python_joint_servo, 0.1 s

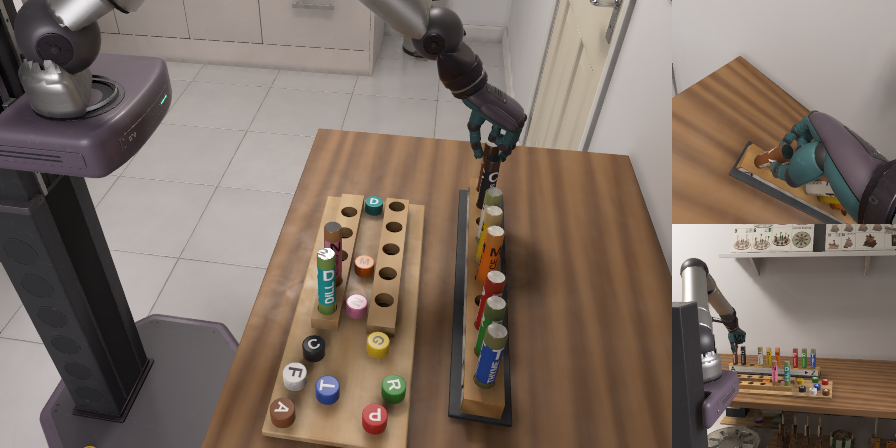R joints -24 55 -22 75 25 17 -4, 724 117 120, 0 0 -100, 100 -1 0, 14, tips 16 25 124, 15 64 126, 7 46 63, -10 43 56, -22 42 50. Torso joints 775. Base. Camera 613 -753 685, -14 74 -65, 98 18 -1
arm.servo_j([-0.411, 0.958, -0.376, 1.303, 0.429, 0.299, -0.069])
arm.gripper.move(0.014)
arm.move_thumb(0.016, 0.025, 0.124)
arm.move_index(0.015, 0.064, 0.126)
arm.move_middle(0.007, 0.046, 0.063)
arm.move_ring(-0.010, 0.043, 0.056)
arm.move_little(-0.022, 0.042, 0.050)
torso.move(0.775)
base.move(0.000, 0.000, 0.000)

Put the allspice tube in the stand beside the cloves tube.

arm.servo_j([-0.417, 0.939, -0.387, 1.303, 0.424, 0.320, -0.065])
arm.gripper.move(0.025)
arm.move_thumb(0.016, 0.015, 0.124)
arm.move_index(0.015, 0.076, 0.125)
arm.move_middle(0.007, 0.045, 0.066)
arm.move_ring(-0.010, 0.042, 0.058)
arm.move_little(-0.022, 0.041, 0.051)
